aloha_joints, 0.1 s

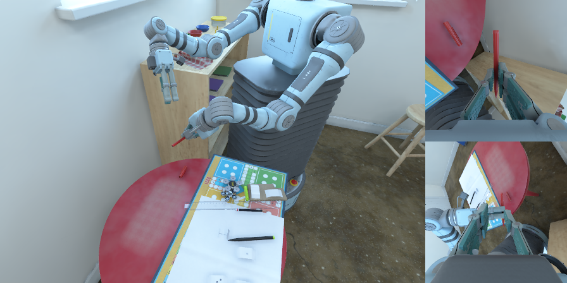R joints 64 -11 55 35 -103 13, 552 21 881, 9 64 -76, 19 -76 -62, 32. L joints 37 3 80 41 -99 -145, 514 92 756, 22 -61 -76, 31 -69 65, 8. Torso joints 195. Camera 699 658 1253, -33 -67 -67, -90 43 1
[0.641, 0.057, 1.403, 0.721, -1.724, -2.530, 0.07, 1.117, -0.190, 0.960, 0.603, -1.795, 0.228, 0.27, 0.195]

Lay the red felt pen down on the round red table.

[0.668, 0.043, 1.354, 0.569, -1.742, -2.497, 0.00, 1.132, -0.183, 0.954, 0.616, -1.808, 0.232, 0.27, 0.195]
